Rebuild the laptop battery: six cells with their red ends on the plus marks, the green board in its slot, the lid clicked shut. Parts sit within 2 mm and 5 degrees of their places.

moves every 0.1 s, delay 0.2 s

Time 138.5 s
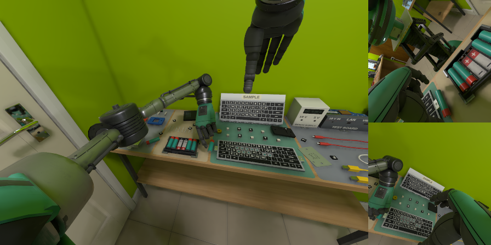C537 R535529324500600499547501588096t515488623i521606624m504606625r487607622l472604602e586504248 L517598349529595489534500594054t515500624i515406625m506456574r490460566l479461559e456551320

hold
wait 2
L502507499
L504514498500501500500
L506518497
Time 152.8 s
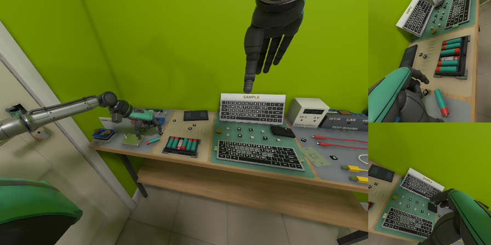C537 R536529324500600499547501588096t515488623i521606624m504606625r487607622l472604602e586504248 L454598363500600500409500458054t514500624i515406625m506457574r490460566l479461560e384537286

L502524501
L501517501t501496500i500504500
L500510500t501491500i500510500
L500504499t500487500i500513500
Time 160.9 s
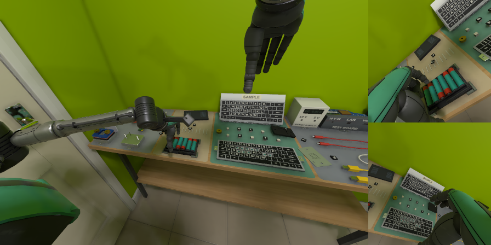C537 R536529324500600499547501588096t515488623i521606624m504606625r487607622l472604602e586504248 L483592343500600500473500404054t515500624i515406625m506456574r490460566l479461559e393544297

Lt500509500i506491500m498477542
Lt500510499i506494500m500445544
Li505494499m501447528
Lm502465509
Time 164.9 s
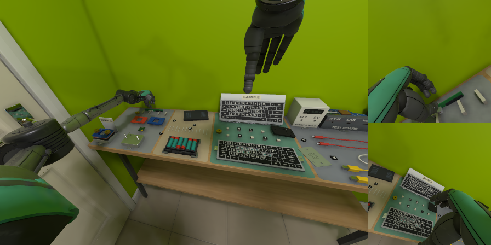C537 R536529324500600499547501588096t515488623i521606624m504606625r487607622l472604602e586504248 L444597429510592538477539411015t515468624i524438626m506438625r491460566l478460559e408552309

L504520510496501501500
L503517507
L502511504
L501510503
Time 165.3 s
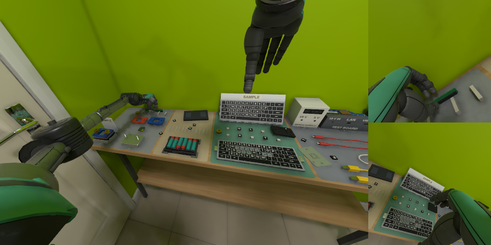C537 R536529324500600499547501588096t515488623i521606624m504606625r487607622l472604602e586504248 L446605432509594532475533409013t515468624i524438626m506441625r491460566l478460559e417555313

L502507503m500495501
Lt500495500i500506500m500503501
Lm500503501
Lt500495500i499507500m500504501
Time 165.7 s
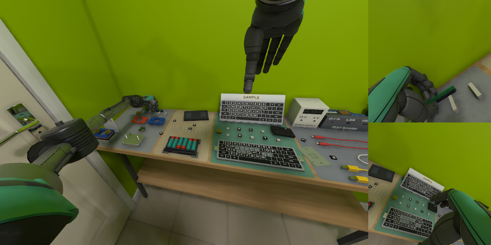C537 R536529324500600500547500588096t515488623i521606624m504606625r487607622l472604602e586504249 L446608433509594533475534409012t515468624i524438626m506443624r491460566l478460559e420556315

Lt500495500i499507499m500504500
Lt500497499i499502499m500500499
Lt500494498i499502499m500502498r499500499l501500499
L500500500t501491496i499503498m500504497r500500497l501500497
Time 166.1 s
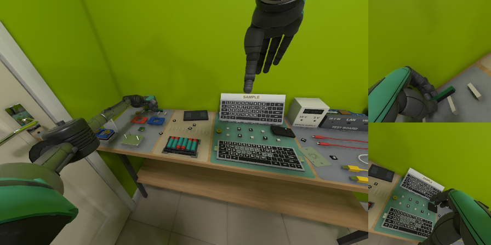C537 R536529324500600499547501588096t515488623i521606624m504606625r487607622l472604602e586504248 L446608433509594532475533409001t515463625i524447626m506447626r491460566l478460559e421556314

Lt501492497r500500497
L500495500t501492497i500504498r500500497
L501486500r500500497l500500498
L502474496499500500500l500500498
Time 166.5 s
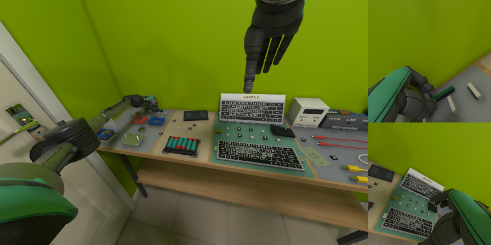C537 R536529324500600499547501588096t515488623i521606624m504606625r487607622l472604602e586504248 L446608433509594532475533409000t515461623i523447625m506448624r490460563l479460557e421556314

L505464489498500501500i499503499m500503499r500500497l500500498e478481494
L511466477497500501500r500500497l500499498
L518478463497500501500
L522490454496500501500r500499498l500499498
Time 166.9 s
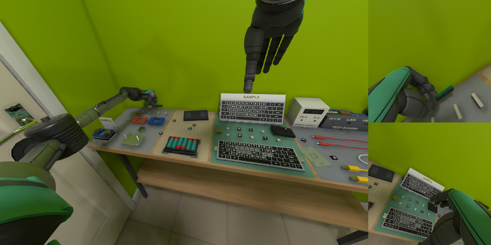C537 R536529324500600499547501588096t515488623i521606624m504606625r487607622l472604602e586504248 L448597430508595530475531408000t515461623i524447625m507448624r490460560l479460554e416552313

L524496451496500500500
L525499450496500500500
L526499450496501501500r499499499l500499499
L526499450496501501500
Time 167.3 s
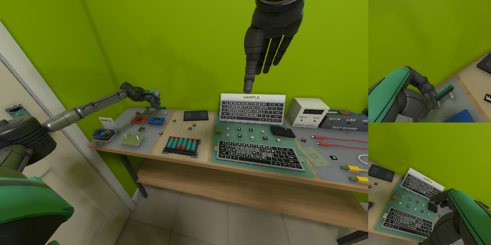C537 R536530324500600499547501588096t515488623i521606624m504606625r487607622l472604602e586504248 L457592411507596526475527407000t516461623i523447625m507448625r491459557l478459552e402547305

L525498450496500501500
L525499451496500501500r500498499
L526499451496500501500
L526499450496501500500
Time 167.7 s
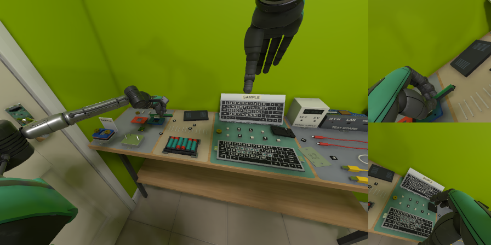C537 R536529324500600499547501588096t515488623i521606624m504606625r487607622l472604602e586504248 L467592389505598521474522406000t516461623i523447625m507448625r490458556l478458551e394544299

L525499450496501501500
L525499451496500501500
L526499451496500501500
L525502452496500501500
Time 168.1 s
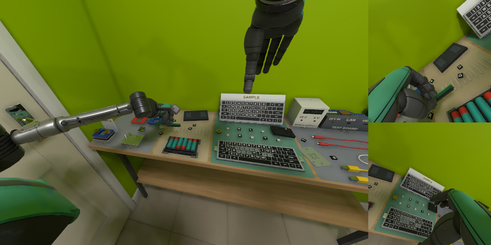C537 R536529324500600499547501588096t515488623i521606624m504606625r487607622l472604602e586504248 L478591367504598517474518405000t516461623i523447625m507448625r490457556l478458551e392543296

L524508455496501501500e508503509
L518514465496501501500
L511517480
L505515491498500500500
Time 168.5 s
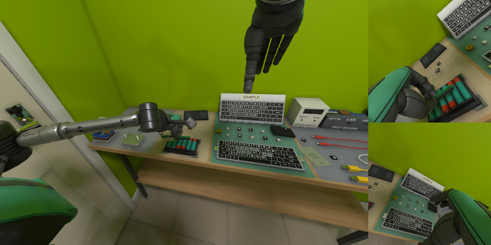C537 R536529324500600499547501588096t515488623i521606624m504606625r487607622l472604602e586504248 L487593347503599512473513405000t516461623i523447625m507448625r490457556l478458551e394544298

L502508497
hold
hold
hold
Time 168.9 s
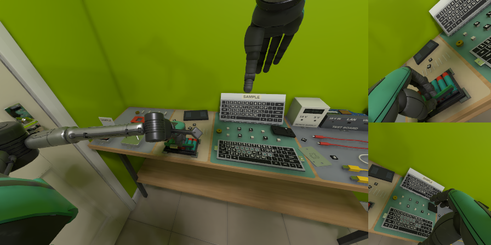C537 R535529324500600499547501588096t515488623i521606624m504606625r487607622l472604602e586504248 L489598343503599510473510404000t516461623i523447625m507448625r490457556l478458551e396546300

hold
L499504500500502501500
L499509501501505501500
L500510501501505501500
L500509501501503501500m499504498
L500508501
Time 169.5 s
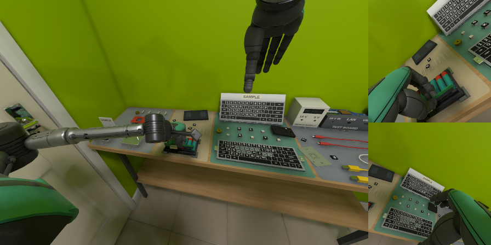C537 R535529324500600499547501588096t515488623i521606624m504606625r487607622l472604602e586504248 L489600344502599511470511405000t516461623i523447625m507448625r490457556l478458551e395546299

L500507500500501500500
L500505499
L500503499
L500502499
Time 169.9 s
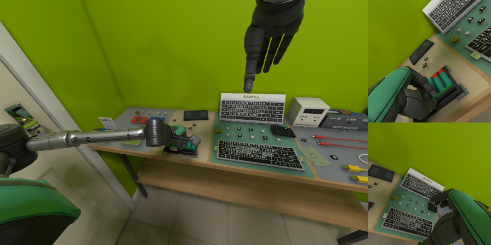C537 R535529324500600499547501588096t515488623i521606624m504606625r487607622l472604602e586504248 L489603344502599511467511406000t516461623i523447625m506448624r490457556l478458551e395547299

L499501498
L499501498
L500501499
hold
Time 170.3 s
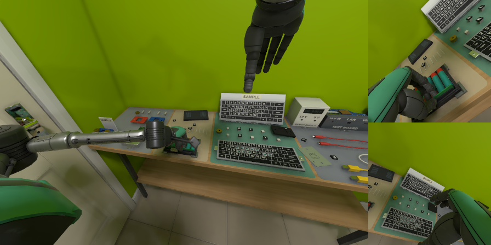C537 R535529324500600499547501588096t515488623i521606624m504606625r487607622l472604602e586504248 L489605344502599511467511406000t516461623i523447625m506448624r490457556l478458551e395547299

hold
hold
hold
L501500500
hold
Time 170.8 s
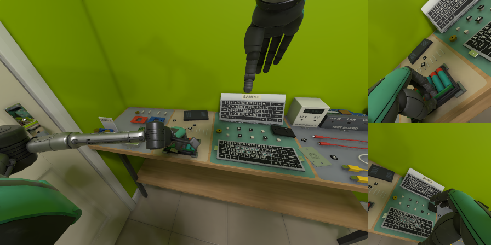C537 R535529324500600499547501588096t515488623i521606624m504606625r487607622l472604602e586504248 L489605343502599511467511406000t516461623i523447625m506448624r490457556l478458551e395547299

L500500500500500499500
L499500500499500496500
L498500500498500494500
L498499500499500496500
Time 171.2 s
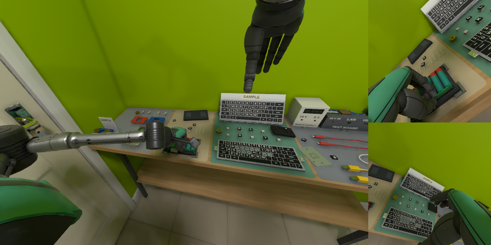C537 R535529324500600499547501588096t515488623i521606624m504606625r487607622l472604602e586504248 L489605343503599511467511406000t515461623i523447625m506448624r490457556l478458551e395547299

hold
hold
Lt500494499i500503500m500503499
Lt500498500i500501500m500501500
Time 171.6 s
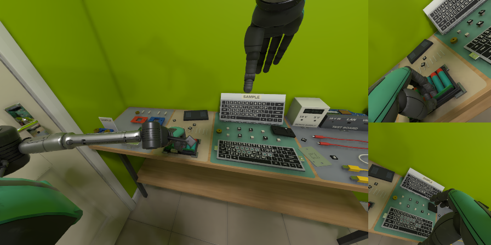C537 R535529324500600499547501588096t515488623i521606624m504606625r487607622l472604602e586504248 L489605344508599510467512406000t515461623i523447625m506448624r490457556l478458551e393546297

Lt500501500i500499500m500499500
Li500498499
Lt500502499i500498499m500498499
Lt500502500i500497500m500497500
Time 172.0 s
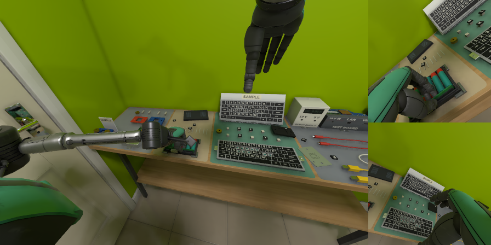C537 R535529324500600499547501588096t515488623i521606624m504606625r487607622l472604602e586504248 L489605344508599510467512406000t515462624i524447625m506447625r490457556l478458551e393546297

Lt500503500i500497500m500497500
Li500496501m500495501r500502504l501502502
Lm500495501r500501504l500501503
L500494500t500501501i500497501r500502507l500502505
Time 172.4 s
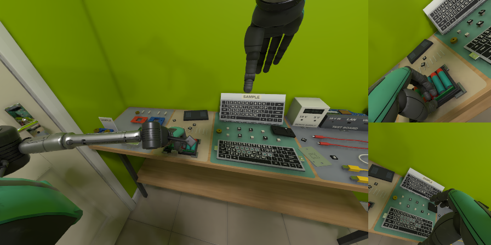C537 R535529324500600499547501588096t515488623i521606624m504606625r487607622l472604602e586504248 L489605344508599510467512406006t515465624i524443624m506444624r490457556l478458551e393546297

L500488500
L500486499r500501505l500500503
L500489499r500500502l501500502
L500494500t500501500r500500502
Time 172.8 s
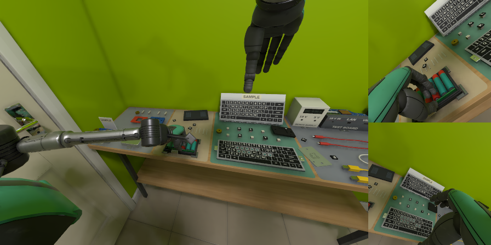C537 R535529324500600499547501588096t515488623i521606624m504606625r487607622l472604602e586504248 L489602343508599510467512406012t515466624i524440626m506440625r490460563l478460556e393545297

L500498500l500500501
Ll500500501
hold
Lt500502500i500498500m500497500
L501500501499499500500t500507500i500492500m500492500l501501501
L503500502t500513500i500487500m500487500
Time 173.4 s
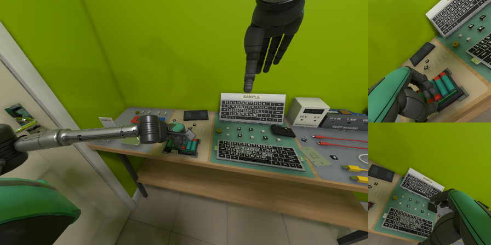C537 R535529324500600499547501588096t515488623i521606624m504606625r487607622l472604602e586504248 L489600343508599510467512406013t515467625i524440626m506440625r490460566l478460559e393545297

L503500503499499501500t500516500i500483500m500484500
L503500502499499502500t500518500i500482500m500483500
L504499502498499501500t500516500i500484500m500484500
L504499502498499501500
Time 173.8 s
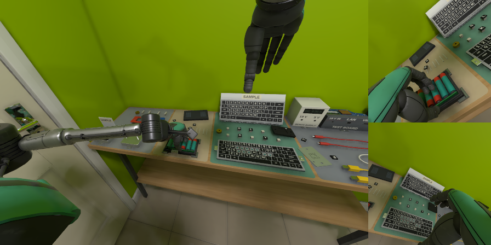C537 R535529324500600499547501588096t515488623i521606624m504606625r487607622l472604602e586504248 L490600344507599508469510406037t515479625i524427626m506427625r490460566l479461560e394546298

L503501502
L503502502499499502500
L503502502498499502500
L504502502498499501500
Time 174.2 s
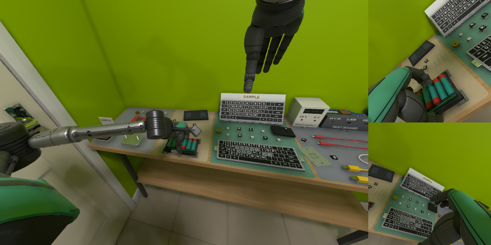C537 R535529324500600499547501588096t515488623i521606624m504606625r487607622l472604602e586504248 L491600345505600506470508405068t515494625i524411626m506411625r490460566l479461560e396547300

L503502502498499501500
L503502502498499502500
L502502502
L501502501499499501500
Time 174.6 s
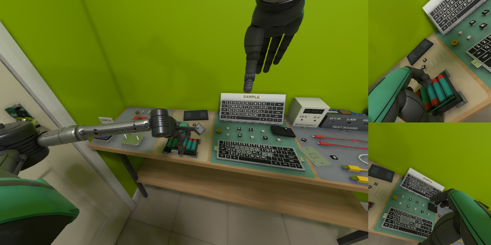C537 R535529324500600499547501588096t515488623i521606624m504606625r487607622l472604602e586504248 L492601346503600503471504404069t515495625i524411626m506411625r490460566l479461560e399548302

L500502500
L500502500499499501500
L500503500
L501502500499500500500
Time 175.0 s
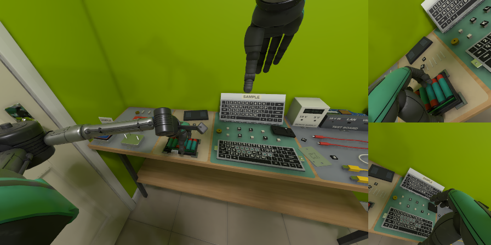C537 R535529324500600499547501588096t515488623i521606624m504606625r487607622l472604602e586504248 L493602346501600502472502404069t515495625i524411626m506411625r490460566l479461560e401549304

L500501500499500500500
L500500500
hold
hold
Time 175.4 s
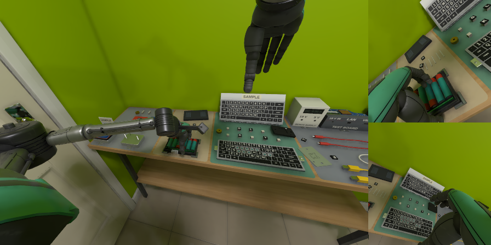C537 R535529324500600499547501588096t515488623i521606624m504606625r487607622l472604602e586504248 L493603346500600500473500404069t515495625i524411626m506411625r490460566l479461560e401549304

hold
L500502500
L500505500
L500507499
L500507499
L499510499
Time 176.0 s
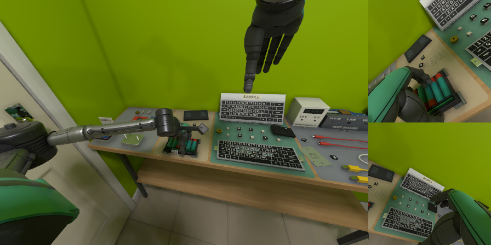C537 R535529324500600499547501588096t515488623i521606624m504606625r487607622l472604602e586504248 L493604346500600500473500404069t515495625i524411626m506411625r490460566l479461560e402550304

L499512500
L499513499
L499514499
L499514499i501499500
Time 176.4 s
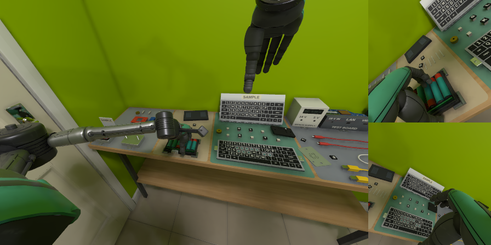C537 R536529324500600500547500588096t515488623i521606624m504606625r487607622l472604602e586504249 L493605347501600503473503404069t515495625i523411626m506412624r490460566l479461560e401550305

Lm500498502
hold
Lm501498502
L499512499i501498500
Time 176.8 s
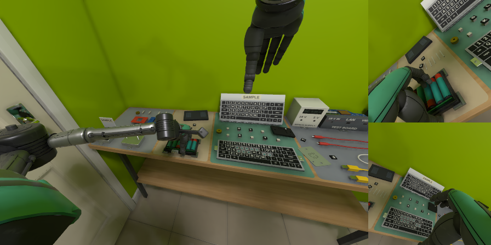C537 R536529324500600500547500588096t515488623i521606624m504606625r487607622l472604602e586504249 L494605347502600504473505404069t515495625i523412625m506412624r490460566l479461560e401551305

L499502500495499502500
L500490503494499502500t500503500i501495500m501494502
L504475514495497501500t500509500i500491500m500488501
L507463525496496500500t500511500i500491500m500489500
L509469535496495501500m499494499
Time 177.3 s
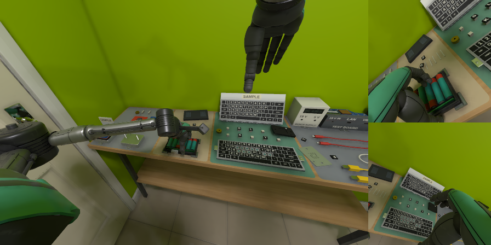C537 R535529324500600499547501588096t515488623i521606624m504606625r487607622l472604602e586504248 L493602347500600500474500403074t515497625i524408625m507408626r490460566l479461560e402550304

L512480544496495501500m499499499e529497519
L514491550497495500500
L514497552498495500500
L513501552498494500500
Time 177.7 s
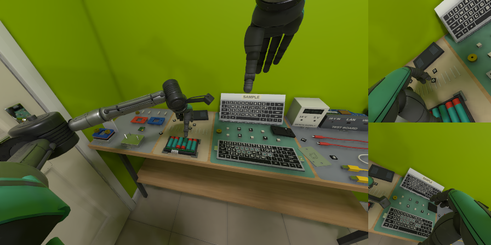C537 R535529324500600499547500588096t515488623i521606624m504606625r487607622l472604602e586504248 L498591364499600494481494402092t515507625i524400625m506400625r490460566l479461560e411549311

L513502551498494500500
L513504549498495500500
L512508544499496500500
L508512531500496500500e532497505
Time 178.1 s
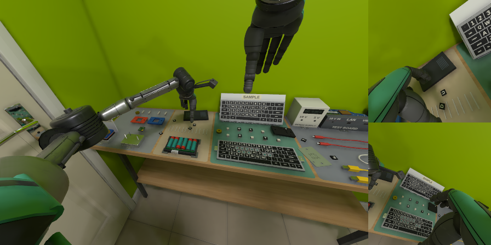C537 R536529324500600499547500588096t515488623i521606624m504606625r487607622l472604602e586504248 L505591386499599489489489401092t515507625i524400625m506400625r490460566l479461560e428550318

L504514517500497501500
L501509508
hold
hold
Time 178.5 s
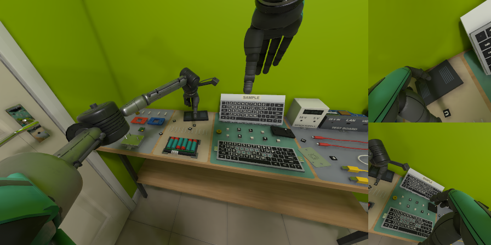C537 R536530324500600499547501588096t515488623i521606624m504606625r487607622l472604602e586504248 L508597397499599487494487401092t515507625i524400625m506400625r490460566l479461560e443549320

hold
L501509500
L502518501500501500500
L502520501500502500500
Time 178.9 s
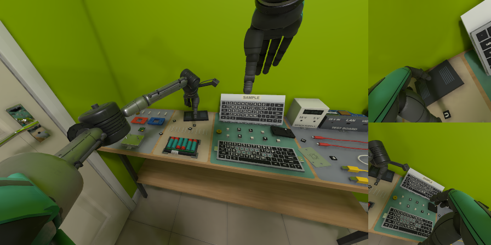C537 R536530324500600499547501588096t515488623i521606624m504606625r487607622l472604602e586504248 L508597398499599488494488401092t515507625i524400625m506400625r490460566l479461560e444550320

L501517500
L501513500
L500511498
L495507492
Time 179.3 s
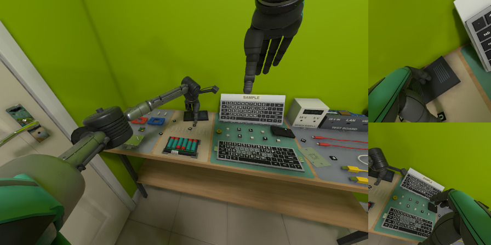C537 R536530324500600499547501588096t515488623i521606624m504606625r487607622l472604602e586504248 L509605398499599488492487401092t515507625i524400625m506400625r490460566l479461560e445553320

L491506486m501500501
L488506485
L489504486498500500500m500506502
L491495491499500500500m499507502
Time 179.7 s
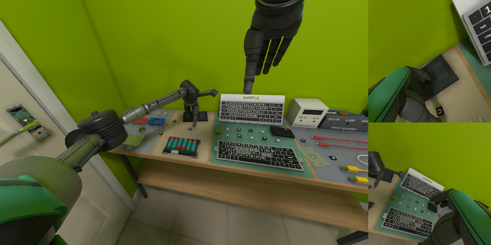C537 R536530324500600499547501588096t515488623i521606624m504606625r487607622l472604602e586504248 L507606395499599490492490401094t515507625i524400625m507395624r490460566l479461560e441554320

L494486501500499500500m498508502
L491484519503499500500m499503500
L487490531506500499500m500499499e503493503
L487496529507500499500
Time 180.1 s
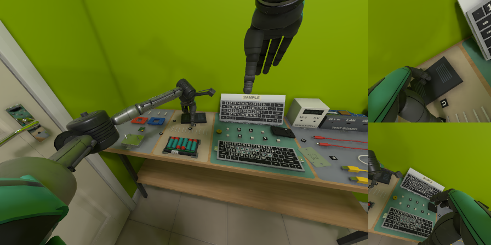C537 R536530324500600499547501588096t515488623i521606624m504606625r487607622l472604602e586504248 L504603394499600491492491401091t515507625i524400625m506402626r490460566l479461560e435554319

L490499521505500500500
L495499511503500500500
hold
hold
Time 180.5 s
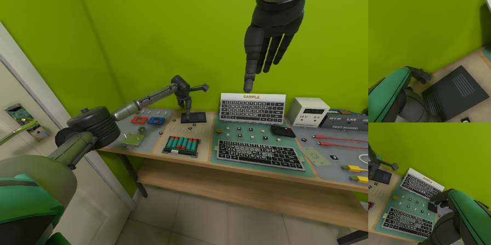C537 R535529324500600499547501588096t515488623i521606624m504606625r487607622l472604602e586504248 L499601405500600499492499400091t515507625i524400625m506400625r490460566l479461560e436552319

L500500500
hold
L500501500t500503499i499497500m500496500
L500510500t500506498i499496499m500493500
L501519500i500495499
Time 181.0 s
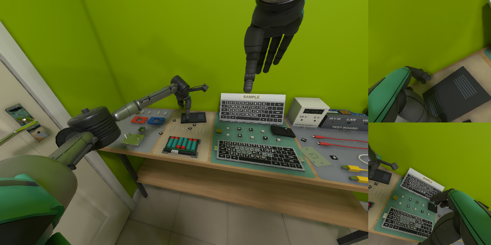C537 R535529324500600499547501588096t515488623i521606624m504606625r487607622l472604602e586504248 L499601405500600500492500400092t515507625i524400625m506400625r490460566l479461560e436552319

L501520501i500497499m500497500
L500516501t500493501i500505501m500504500
L500510500t500490502i500513501m500510500
L500504499t500491501i500513500m500512500
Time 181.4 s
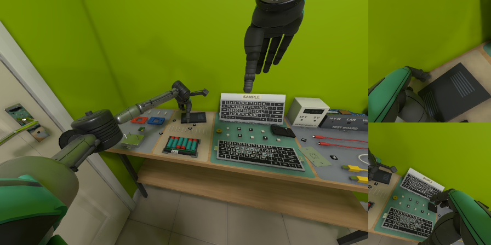C537 R536529324500600499547501588096t515488623i521606624m504606625r487607622l472604602e586504248 L499607406500600500492500400096t515512623i524394624m506394625r490460566l479461560e437554319

Lt500494500i500504499m500511500
Lt501493501i500500501m500499500
Lt501484502i499504502m500500501r500500498l500499498
L500499500t500477502i499511502m500505501r500500497l500500497
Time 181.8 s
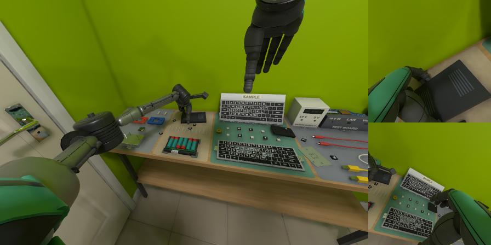C537 R536529324500600499547501588096t515488623i521606624m504606625r487607622l472604602e586504248 L499610406500600500492500400086t515505624i524405625m506404625r490460566l479461560e438555319

L499489499t500478502i499513502m500509501l501500497
L499477497500501500500t501478501i499516502m500512500r500500497l501500497
L496465488500503499500i499515501r500500497
L493460478500504498500l500500498e470485496
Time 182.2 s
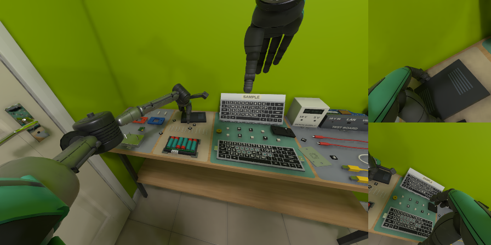C537 R536529324500600499547501588096t515488623i521606624m504606625r487607622l472604602e586504248 L499608405500600500492500400084t515501625i524402625m506402626r490460563l479461557e437555319

L489466466500505498500m500510500r500500497l500500498
L486477456499505499500
L484490450499505499500r500499497l500499498
L484497449499505499500
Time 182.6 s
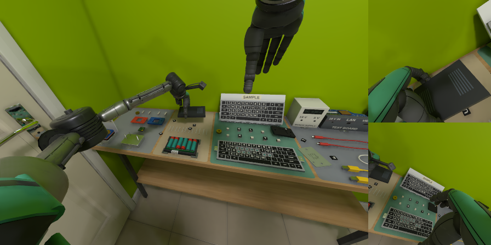C537 R536529324500600499547501588096t515488623i521606624m504606625r487607622l472604602e586504248 L496594397502600501487501401084t515502625i524404625m507403626r490460560l479461554e425550317

L483500448498505499500
L483501448498505498500r499499499l500499499
L484504450499505498500
L486507454499504499500
